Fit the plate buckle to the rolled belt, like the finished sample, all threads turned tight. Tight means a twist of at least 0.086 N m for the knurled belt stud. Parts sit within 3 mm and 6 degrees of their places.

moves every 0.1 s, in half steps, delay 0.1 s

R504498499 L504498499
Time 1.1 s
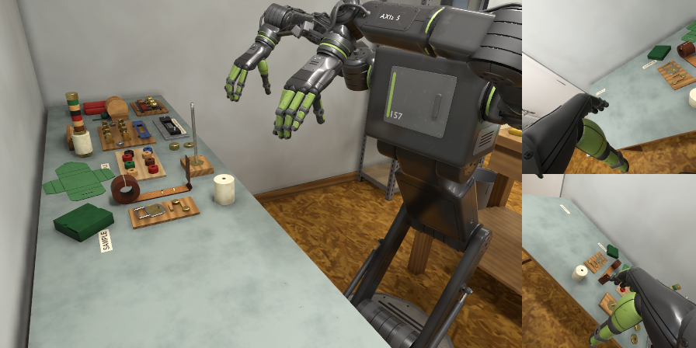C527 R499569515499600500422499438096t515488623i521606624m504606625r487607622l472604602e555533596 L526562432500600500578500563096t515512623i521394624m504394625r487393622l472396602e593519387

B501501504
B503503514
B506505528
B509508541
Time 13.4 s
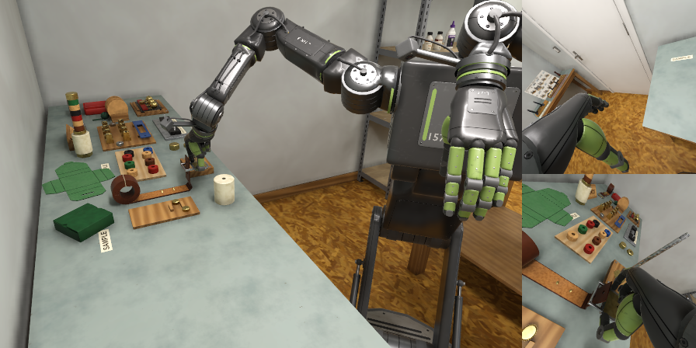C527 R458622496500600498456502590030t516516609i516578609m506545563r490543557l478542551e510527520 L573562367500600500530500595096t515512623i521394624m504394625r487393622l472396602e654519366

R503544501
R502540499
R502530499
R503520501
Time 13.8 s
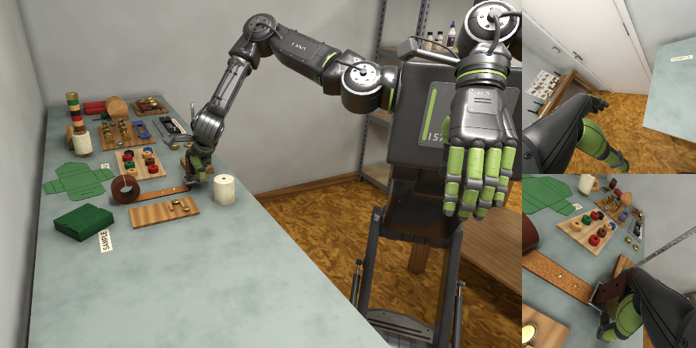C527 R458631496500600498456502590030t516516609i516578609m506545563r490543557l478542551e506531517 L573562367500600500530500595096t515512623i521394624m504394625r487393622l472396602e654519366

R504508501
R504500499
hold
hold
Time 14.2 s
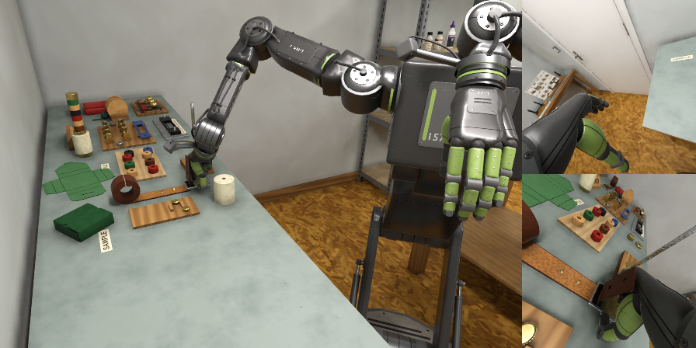C527 R458633496500600498456502590030t516516609i516578609m506545563r490543557l478542551e505532516 L573562367500600500530500595096t515512623i521394624m504394625r487393622l472396602e654519366

R503502503499498503500
R504506505
R506506504499498503500
R506506504
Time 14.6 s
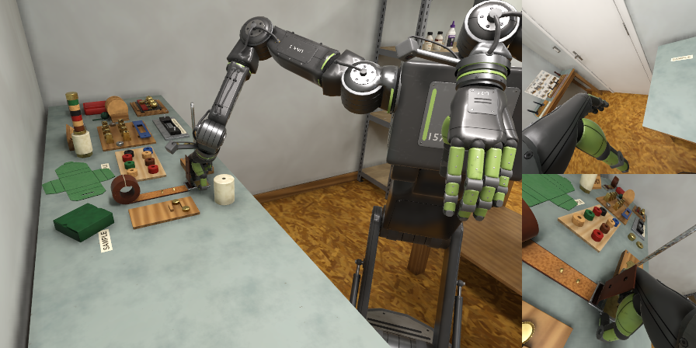C527 R459635497498600497455502589030t516516609i516578609m506545563r490543557l478542551e505532517 L573562367500600500530500595096t515512623i521394624m504394625r487393622l472396602e654519366

hold
hold
hold
R503500497
R503500495
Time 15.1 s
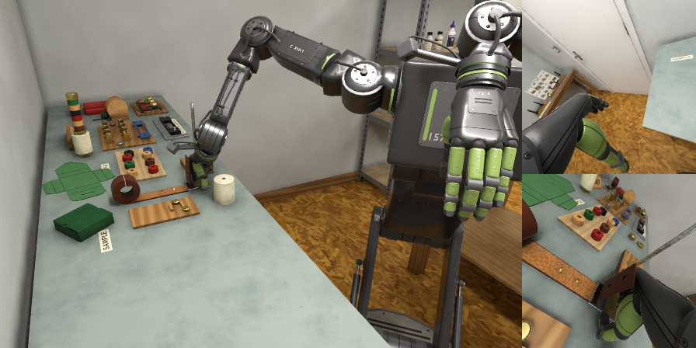C527 R459635497498600497455502589030t516516609i516578609m506545563r490543557l478542551e505532517 L573562367500600500530500595096t515512623i521394624m504394625r487393622l472396602e654519366

hold
R503502497
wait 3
Rt500507498i501493498
R501500497t500501500i500499500
R501498497t500498503i500502504
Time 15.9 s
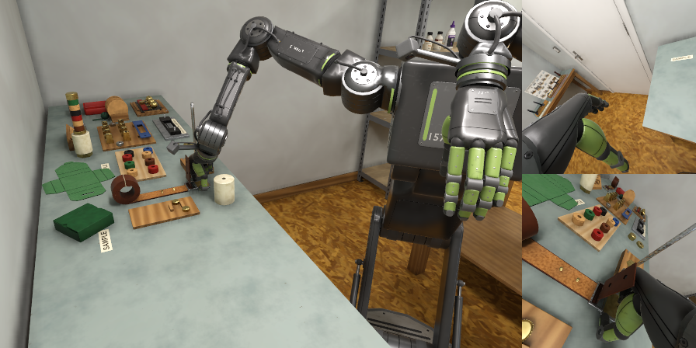C527 R459635497498600497455502589031t516516608i516578609m506545563r490543557l478542551e505532516 L573562367500600500530500595096t515512623i521394624m504394625r487393622l472396602e654519366

R501494497t500496505i500504506
R502490499t499497505
R502486499t500498503
R503478501i499501501
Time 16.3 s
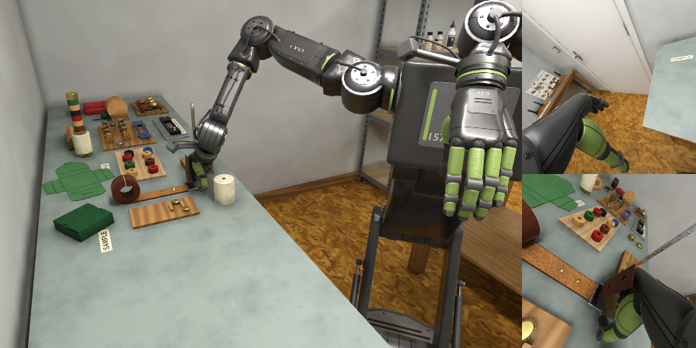C527 R459633496498600497455502589036t516512614i516582614m506545563r490543557l478542551e506531517 L573562367500600500530500595096t515512623i521394624m504394625r487393622l472396602e654519366

R504474501i500501501m500499505r500499504l500500502
R504482501t499499500m500499506l501498505
Ri500501500m500500507l500499503
Rm500500506r500497504l501498505
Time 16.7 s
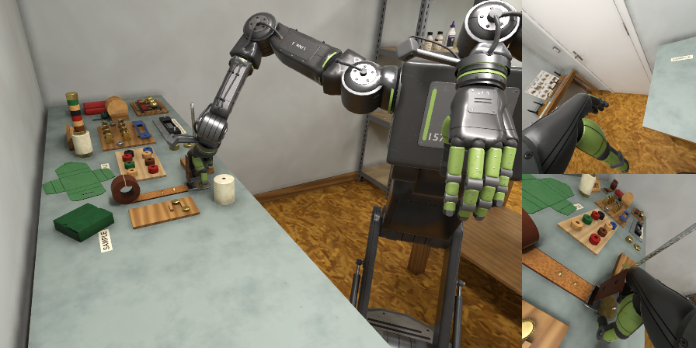C527 R459630496498600497455502589037t515511614i516583615m506544569r490542560l478540555e507529518 L574562367500600500530500595096t515512623i521394624m504394625r487393622l472396602e654519366

Rm500500505r500498504
hold
Rr500500502l500500502
R502490499t501510493i501489493m500500501r500501502
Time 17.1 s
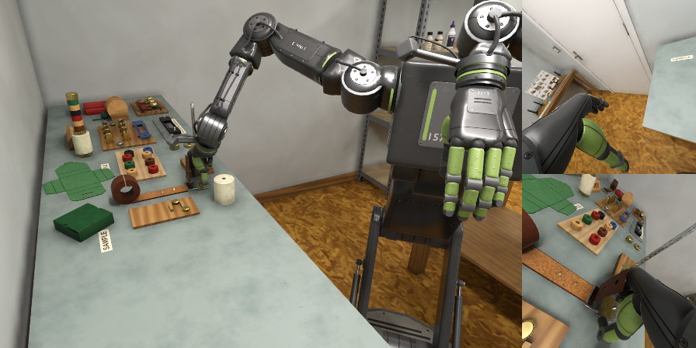C527 R459630496498600497455502589037t515511614i515583615m506544574r490540564l479539559e507529518 L573562367500600500530500595096t515512623i521394624m504394625r487393622l472396602e654519366

R502480499t501511493
R502474499t501509494i501490495
R503470501t501505497i501493498
R504470501t502509499i501494499e512494511
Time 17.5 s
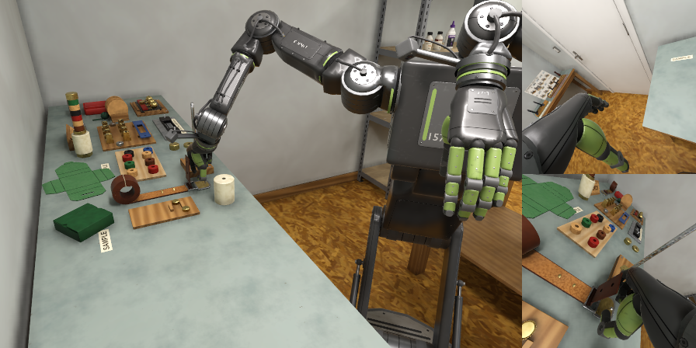C527 R459625496498600497455502589019t516522607i517570608m506544574r490540566l478539560e509527519 L573562367500600500530500595096t515512623i521394624m504394625r487393622l472396602e654519366

R504472501501498497500t501508500i501495500e509498510
R502472499t501507500i501495500
R502472499502500499500t500499500
R499472498504502499500t500499500
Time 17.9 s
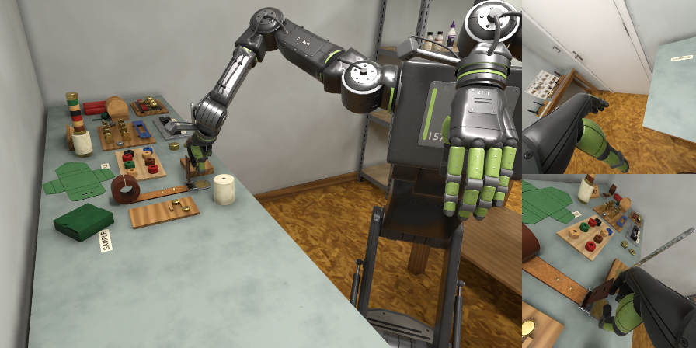C527 R459619497500600498455501589009t518529607i518563608m506544574r490540566l478539560e512526521 L573562367500600500530500595096t515512623i521394624m504394625r487393622l472396602e654519366

R492474494504500499500t500501500
R485482492t500500499i500498499
R482490489t501505497i501493497m500500498r500500498l501500498
R475496487t500502499i500498499m499500500r499500500l501500500
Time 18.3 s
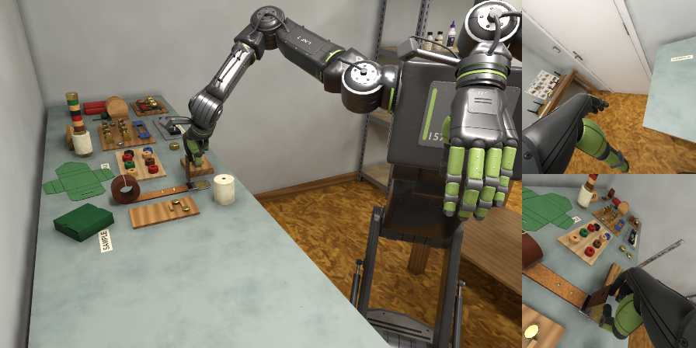C527 R455616495500600500454500589004t518532605i519559606m506544573r490540565l479539559e511526520 L573562367500600500530500595096t515512623i521394624m504394625r487393622l472396602e654519366

R467500483t500506499i500497499m500500498r500500498l500500499
R462508479t499499502i499504502m500500501r500500501l500500501
R457518476t500498501
R459526477t500497501
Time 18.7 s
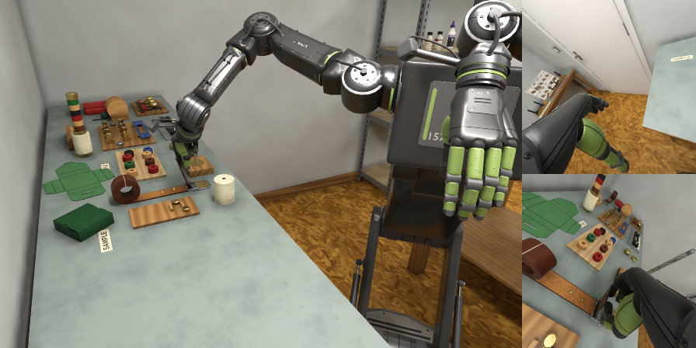C527 R446619490500600500454501589005t517532606i518562608m506543574r490540566l479539559e505531515 L573562367500600500530500595096t515512623i521394624m504394625r487393622l472396602e654519366

R464532480
R470540484
R477544488
R487542494
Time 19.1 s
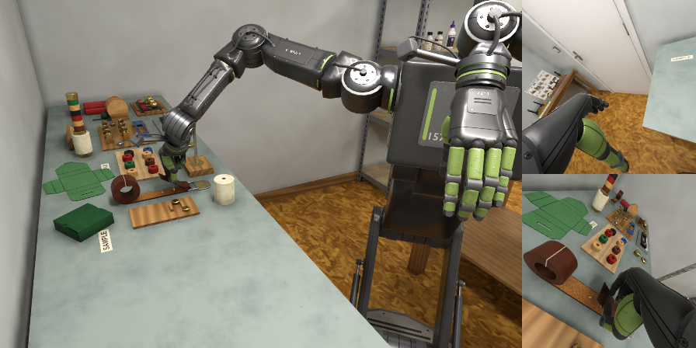C527 R440627487500600500454501589006t518532606i518563608m506543574r490540566l479539559e499537509 L573562367500600500530500595096t515512623i521394624m504394625r487393622l472396602e654519366

R495536497
R498526501501500502500
R503518501
R503510501
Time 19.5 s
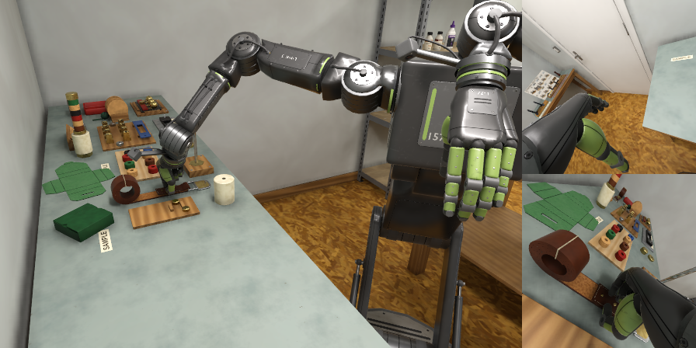C527 R439634486500600500454500589006t518532606i518563608m506543574r490540566l479539559e496541506 L573562367500600500530500595096t515512623i521394624m504394625r487393622l472396602e654519366

hold
hold
hold
R505480496t499493500i499507501
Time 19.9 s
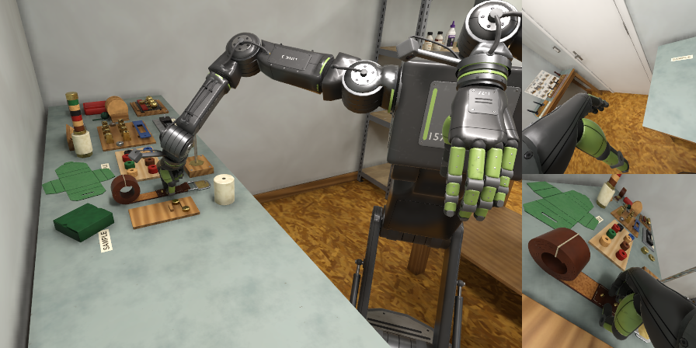C527 R439634486500600500454500589007t517531606i518563607m506543574r490540566l479539559e496541506 L574562367500600500530500595096t515512623i521394624m504394625r487393622l472396602e654519366

R509460489500502500500t500492501i499508501
R522452464500508500500t499495500i499505500
R537456438500516500500t500499500
R543466423500518500500
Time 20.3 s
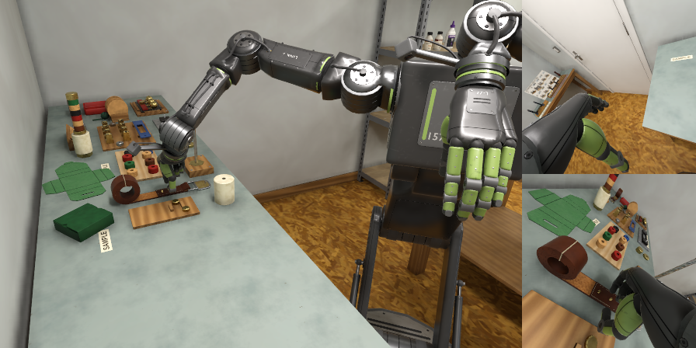C527 R443626479500600500460500592017t517525606i517569608m506543574r490540566l479539559e496540506 L573562367500600500530500595096t515512623i521394624m504394625r487393622l472396602e654519366

R541480426500516500500
R530506448500510500500
R514526477500504500500
R505520496
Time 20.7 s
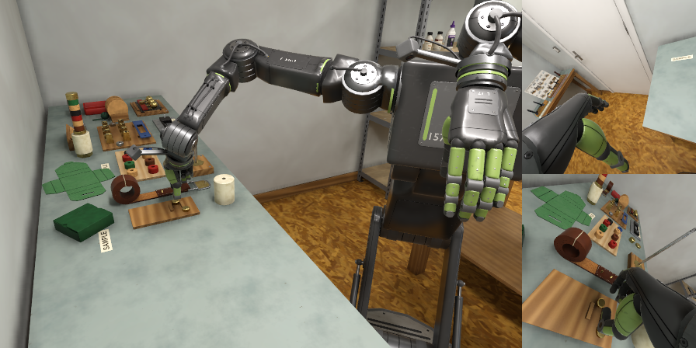C527 R449627467500600500468500595016t517525606i517569608m506543574r490540566l479539559e493545501 L573562367500600500530500595096t515512623i521394624m504394625r487393622l472396602e654519366

hold
R503498501
hold
R503498501
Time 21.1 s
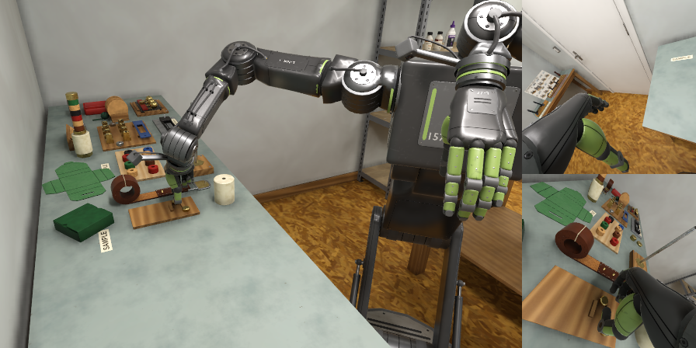C527 R449628467500600500468500595016t517525606i517569608m506543574r490540566l479539559e493545501 L573562367500600500530500595096t515512623i521394624m504394625r487393622l472396602e654519366

R503506503
R502514506
R502520506500502500500
R502520506
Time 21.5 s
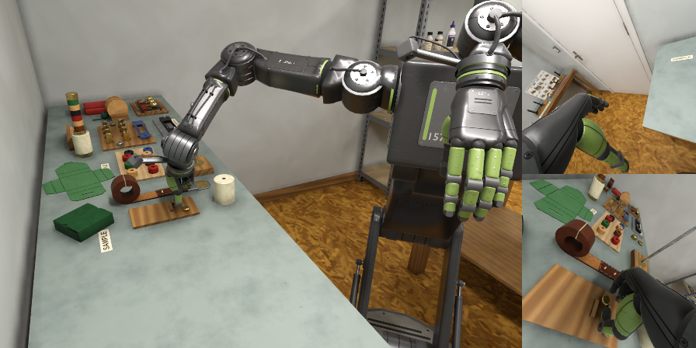C527 R449631468500600500468500595016t517525606i517569608m506543574r490540566l479539559e493546500 L573562367500600500530500595096t515512623i521394624m504394625r487393622l472396602e654519366

R502518506
R503512503
R503504501
hold
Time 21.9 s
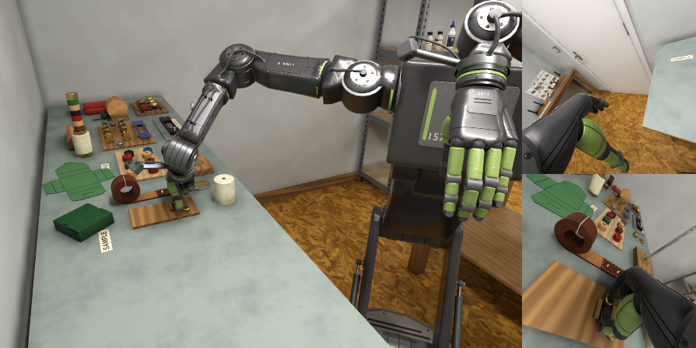C527 R449634468500600500469500595016t517525606i517569607m506543574r490540566l479539559e492547499 L574562367500600500530500595096t515512623i521394624m504394625r487393622l472396602e654519366

hold
Ri500499500
Rt500505500i500495500
R502496499
R502494499i501496500
Ri501495500
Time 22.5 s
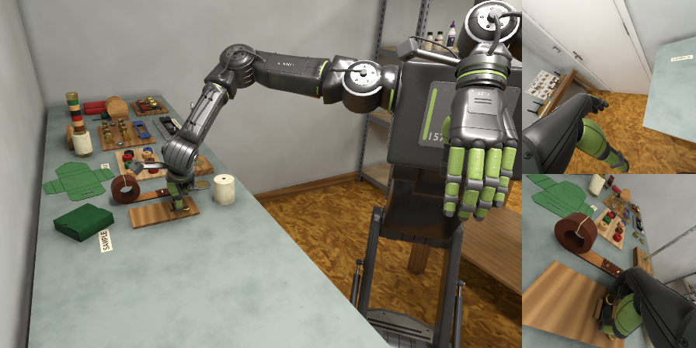C527 R449634468500600500468500595010t517529606i518565607m506543574r490540566l479539559e492547499 L573562367500600500530500595096t515512623i521394624m504394625r487393622l472396602e654519366

R503498501t500501500
R503500501t500502500i500495500
Rt501501500i499500500
Rt501501499i500498499
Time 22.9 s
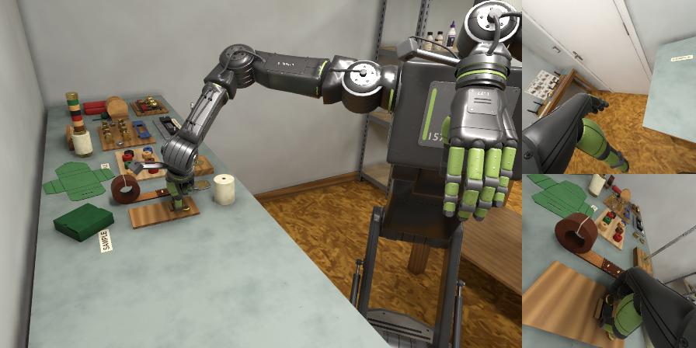C527 R449634468500600500469500595007t517530607i518561608m506543574r490540566l479539559e492547499 L573562367500600500530500595096t515512623i521394624m504394625r487393622l472396602e654519366

R502498499t501504497i501495497m500500497r500500497l500500497
R502492499t500506497i501493497l501500497
R501486502m500500497r500500497
R501468508500502500500t500506498i502492497m500500497r500500497l501501498
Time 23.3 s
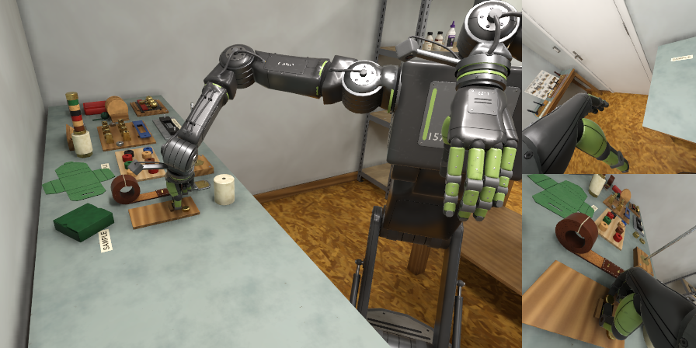C527 R449633468500600500468500595005t518532605i518561607m506544571r490540563l479539557e492546499 L573562367500600500530500595096t515512623i521394624m504394625r487393622l472396602e654519366

R498454520500506500500m500500497l501500498
R490460547500520500500i502491496m500500497r500500497l500500498
R483478573500536500500t500506497i501491496m500500497r500500497l500500498
R480492582500540500500e507498515
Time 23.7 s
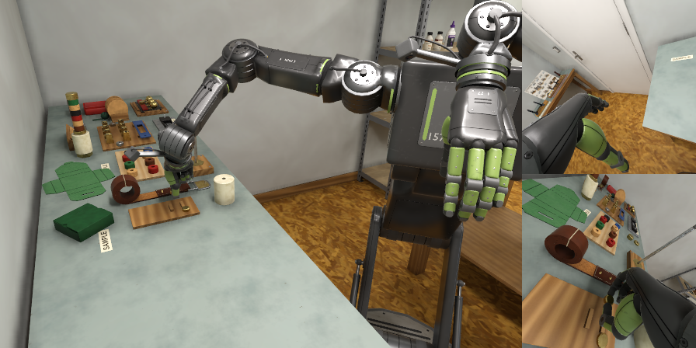C527 R447626475500600500479500598005t518532606i519561608m506544568r490540560l479539554e495542503 L574562367500600500530500595096t515512623i521394624m504394625r487393622l472396602e654519366

R482502575500534500500m500500497r500501497l500501498
R490514547500522500500
R498522521501510502500
R502516506m500501498r499501499l500501499
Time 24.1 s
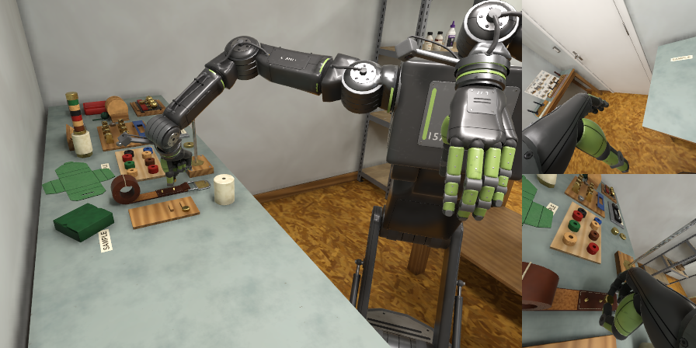C527 R443629488500600500501500600005t518532606i518561608m506544564r490541557l479540552e495543504 L573562367500600500530500595096t515512623i521394624m504394625r487393622l472396602e654519366

hold
hold
Ri501491495r500502499
hold
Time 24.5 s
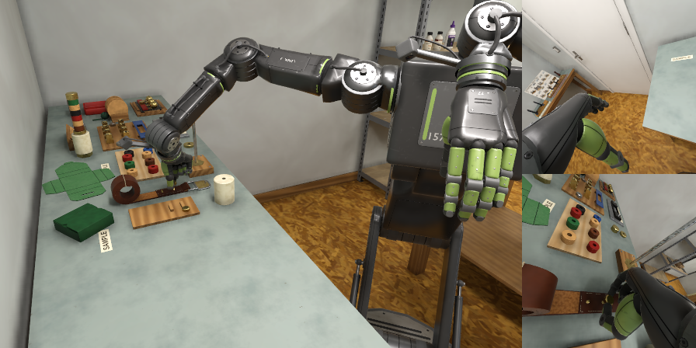C527 R443630489500600500501500600005t518532606i518561608m506545563r490542556l478541551e495543504 L573562367500600500530500595096t515512623i521394624m504394625r487393622l472396602e654519366

R503500503
R504504505
R505508503
R504508501
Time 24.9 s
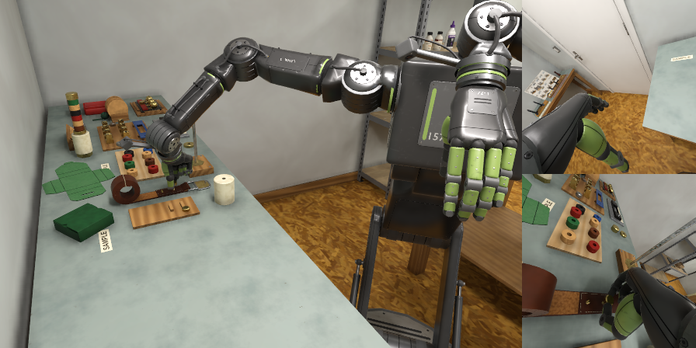C527 R443631489500600500501500600005t518532606i518561608m506545563r490543556l478541551e495543504 L573562367500600500530500595096t515512623i521394624m504394625r487393622l472396602e654519366

R503508501
R503508501
R503508501
R503508501
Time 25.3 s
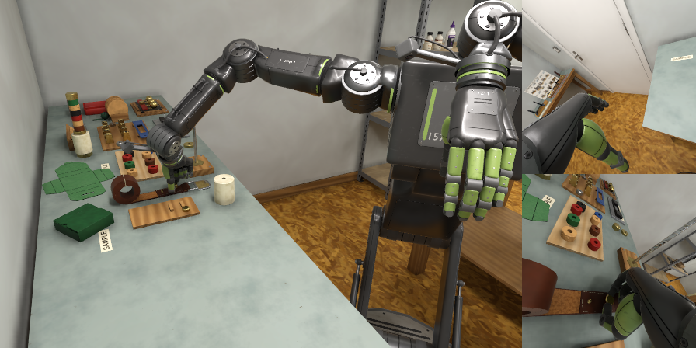C527 R443633489500600500501500600005t518532606i518560608m506545563r490543556l478541551e494544503 L574562367500600500530500595096t515512623i521394624m504394625r487393622l472396602e654519366

R503506501
hold
R503498501
hold
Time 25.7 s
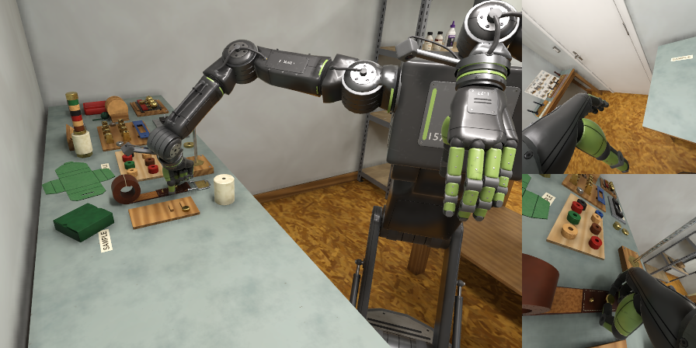C527 R443634489500600500501500600005t518532606i518560607m506545563r490543556l478541551e494545503 L573562367500600500530500595096t515512623i521394624m504394625r487393622l472396602e654519366

R503498501500504500500
R502498499500528500500
R502498499500554500500
R501498497500576500500
R499496498500584500500
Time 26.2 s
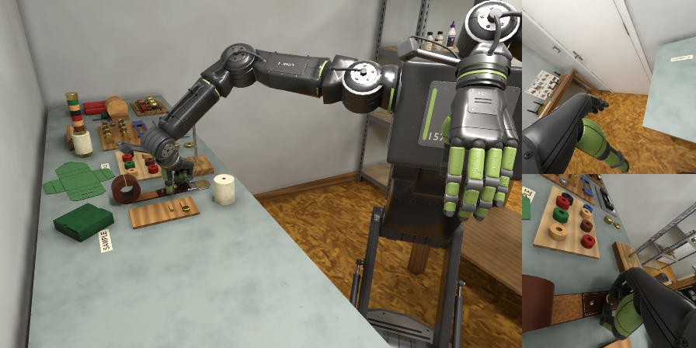C527 R443634489500600500537500593005t517533606i518560607m506545563r490543556l478541551e492549497 L573562367500600500530500595096t515512623i521394624m504394625r487393622l472396602e654519366

R501496497501554502500
hold
R504496501498502501500 L505498503
hold
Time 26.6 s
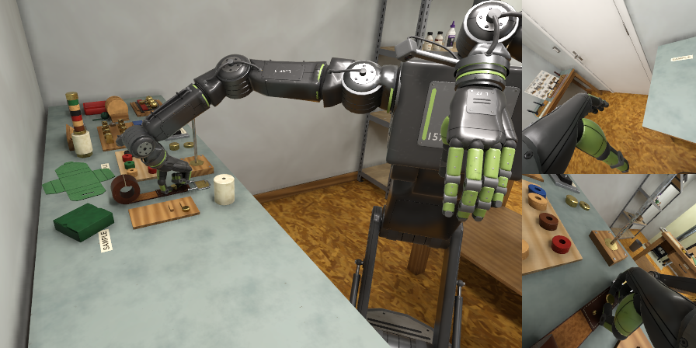C527 R443634488500600500558500581005t518532606i518560607m506545563r490543556l478541551e490552494 L573562367500600500530500595096t515512623i521394624m504394625r487393622l472396602e654519366

hold
Rt499504498i501494497
R501494502t500501499i501498499
R501490504500494500500t500499500i500501500
R501486504500482500500t500496501i499503500
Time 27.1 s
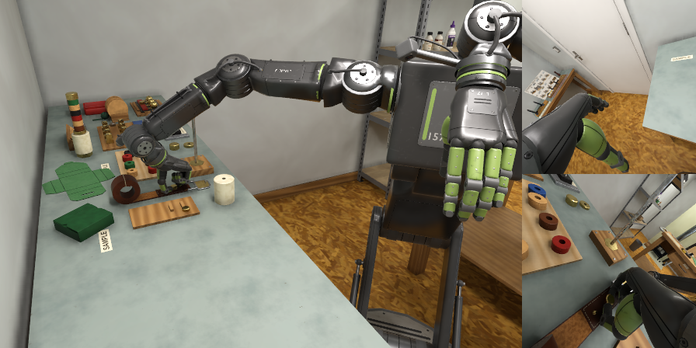C527 R443634489500600500556500583007t518531607i518562608m506545563r490543556l478541551e491552495 L573562367500600500530500595096t515512623i521394624m504394625r487393622l472396602e654519366

R502488506500446500500t500495501i499504500
R502492506500408500500t499492500i499508499m500499505r500498504l500499502
R504494505500390500500t499496499i499506500m500498507r500499503l500498505
R503496503497390499500t500498499m500498507r500498507l500499504e532452553
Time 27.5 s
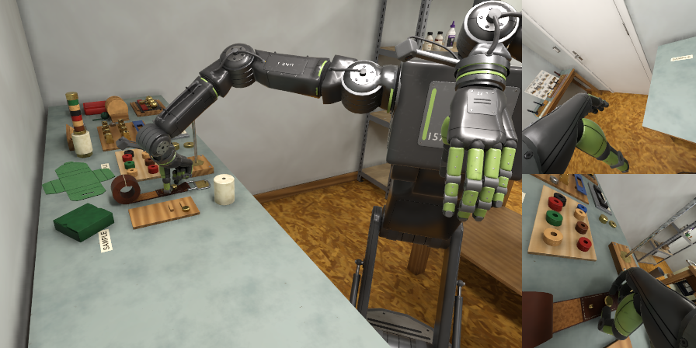C527 R443632489500600500501500600017t517524607i517569607m506543567r490542559l478540554e494543503 L573562367500600500530500595096t515512623i521394624m504394625r487393622l472396602e654519366

R503498503497390499500m500500506r500499504
R501498502500388500500m500501504r500500504l501500502
R501498502500388500500m500501503r500500502
R501498502497390499500r500500502l500500502
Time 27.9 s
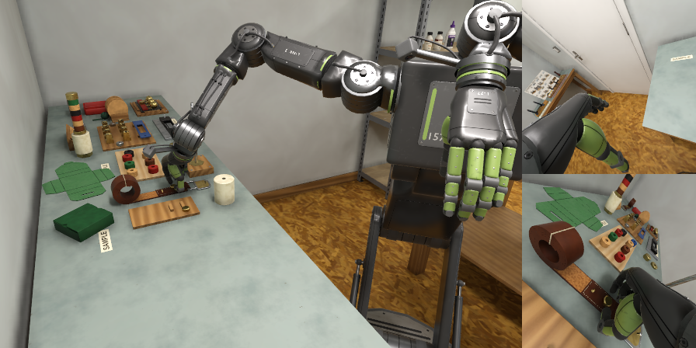C527 R442632490500600500425500567017t517524606i517569608m506543573r490541564l479540557e502532512 L573562367500600500530500595096t515512623i521394624m504394625r487393622l472396602e654519366

R501496502497390499500r500500502l500500502
R499496503498396501500r500500502
R501498502498436501500r500499501
R501498502500478500500
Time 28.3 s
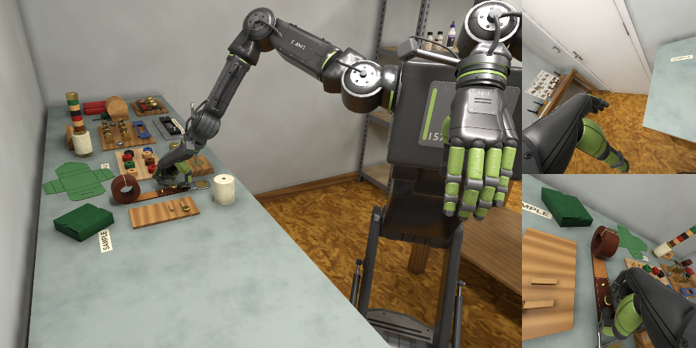C527 R443632490500600500400500503017t517524606i517569608m506543574r490541566l478540559e508526517 L574562367500600500530500595096t515512623i521394624m504394625r487393622l472396602e654519366

Rl501499501
hold
hold
hold
R500498500t500511500i501490500
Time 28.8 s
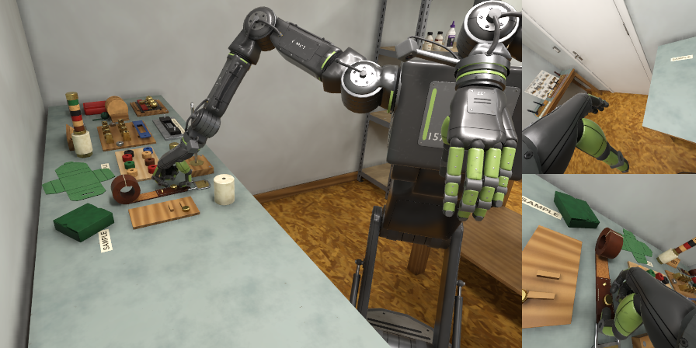C527 R442632490500600501400500502017t517524606i517569608m506543574r490540566l479539560e508526517 L573562367500600500530500595096t515512623i521394624m504394625r487393622l472396602e654519366

R499500496t500506498i501495498m500500499r500500499l500500499
Rt500503500i500497500m500500501r500501500l500501500
R502500499498508501500t500499500i500499500m500500501
R503500501499548503500t500499500i500496500m500500499r500500499l500500499
